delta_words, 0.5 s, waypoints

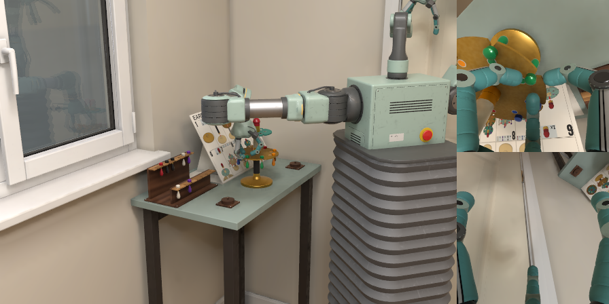R 647 114 1975, -10 91 41, -84 -30 46, 142, tips 0 -82 147, 71 41 147, -71 41 147. L 59 597 1997, 10 98 16, -53 18 -83, 28, tips 0 22 133, 20 -11 133, -19 -11 132. Base. Camera 729, 0 28 96, 100 2 0

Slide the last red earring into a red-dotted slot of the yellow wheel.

R right 0 tipaway 0 L left 189 up 26 near 56 tipnear 4 cw 16 tipleft 5 close 1t500500499i500500500m500500499 B500500500
